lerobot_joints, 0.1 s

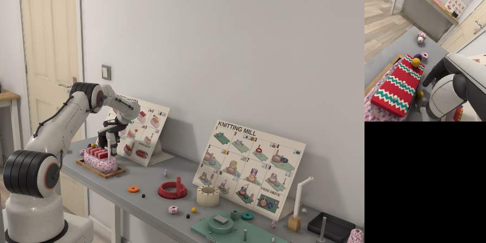R joints -9 61 54 24 61 -97, 797 247 853, -1 0 -100, 38 92 0, 24, tips 21 35 176, 22 98 178, 9 62 105, -14 57 94, -31 55 85. Torso joints 520. Base. Camera -669 -732 1552, 89 36 -29, 39 -92 3
{"j1.pos": -9.2, "j2.pos": 60.6, "j3.pos": 54.0, "j4.pos": 24.3, "j5.pos": 61.2, "j6.pos": -96.6, "grip.pos": 17, "thumb_x.pos": 21.2, "thumb_y.pos": 34.9, "thumb_z.pos": 176.3, "index_x.pos": 21.8, "index_y.pos": 97.6, "index_z.pos": 178.3, "middle_x.pos": 9.3, "middle_y.pos": 61.9, "middle_z.pos": 105.0, "ring_x.pos": -14.2, "ring_y.pos": 57.3, "ring_z.pos": 93.9, "little_x.pos": -30.6, "little_y.pos": 55.1, "little_z.pos": 85.0, "t1.pos": 520.4, "forward.pos": 0.0, "left.pos": 0.0, "turn_left.pos": 0.0}

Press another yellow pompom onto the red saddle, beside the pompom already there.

{"j1.pos": -9.2, "j2.pos": 60.9, "j3.pos": 54.5, "j4.pos": 25.1, "j5.pos": 59.9, "j6.pos": -97.1, "grip.pos": 13, "thumb_x.pos": 21.2, "thumb_y.pos": 38.3, "thumb_z.pos": 176.3, "index_x.pos": 21.3, "index_y.pos": 91.7, "index_z.pos": 178.3, "middle_x.pos": 9.2, "middle_y.pos": 61.9, "middle_z.pos": 104.3, "ring_x.pos": -14.3, "ring_y.pos": 57.3, "ring_z.pos": 94.1, "little_x.pos": -30.2, "little_y.pos": 55.1, "little_z.pos": 84.9, "t1.pos": 520.5, "forward.pos": 0.0, "left.pos": 0.0, "turn_left.pos": 0.0}
